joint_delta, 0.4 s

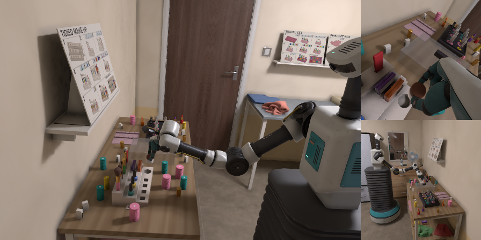R joints 45 4 66 -29 -84 76, 642 -354 103, 25 6 -97, 23 -97 0, 17, tips 15 24 124, 15 68 125, 7 45 63, -10 43 56, -22 42 50. Torso joints 312. Base. Camera 568 709 751, -5 -92 -39, -100 2 8

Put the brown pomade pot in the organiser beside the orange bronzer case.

R484486447488566528485t500510498i502489497m500500500r500500500l500500500
